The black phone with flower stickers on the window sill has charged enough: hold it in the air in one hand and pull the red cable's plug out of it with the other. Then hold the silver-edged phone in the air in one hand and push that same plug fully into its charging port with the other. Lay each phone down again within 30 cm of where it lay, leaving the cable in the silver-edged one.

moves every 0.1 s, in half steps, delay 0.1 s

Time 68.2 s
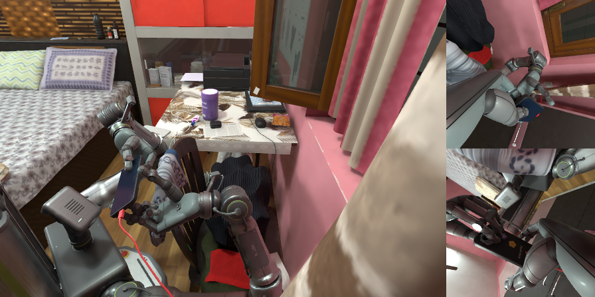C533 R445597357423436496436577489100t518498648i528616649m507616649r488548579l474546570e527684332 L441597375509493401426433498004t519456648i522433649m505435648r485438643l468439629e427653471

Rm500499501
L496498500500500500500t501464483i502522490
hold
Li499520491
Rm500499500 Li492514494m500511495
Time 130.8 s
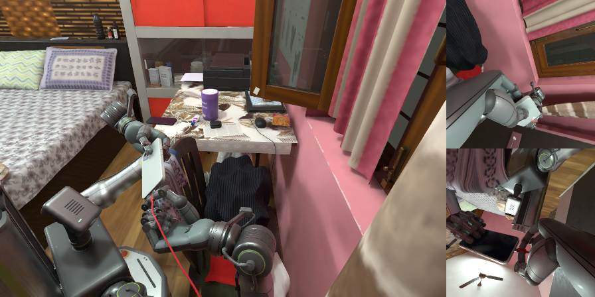C533 R458591348434439543432573499000t520547626i523570629m507553575r488551567l474549561e511679291 L454590384527488405418446484005t518459648i526435649m505438650r485441644l468439630e427654472

hold
hold
hold
hold
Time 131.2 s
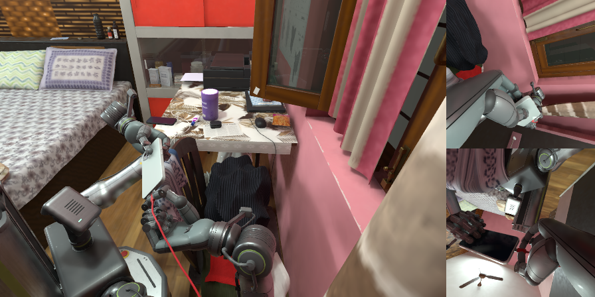C533 R458591348434439543432573499000t520547626i523570629m507553575r488551567l474549561e511679292 L454590384527488405418446484005t518459648i526435649m505438650r485441644l468439630e427654472

hold
hold
hold
hold
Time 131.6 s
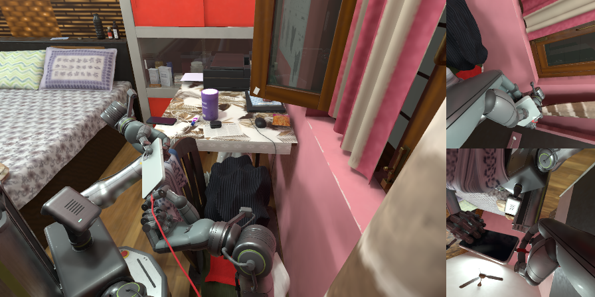C533 R458591348434439543432573499000t520547626i523570629m507553575r488551567l474549561e511679292 L454590384527488405418446484005t518459648i526435649m505438650r485441644l468439630e427654472

R495496502497498497500
R497496503496494494500
R496496505495490491500
R498496505495488491500
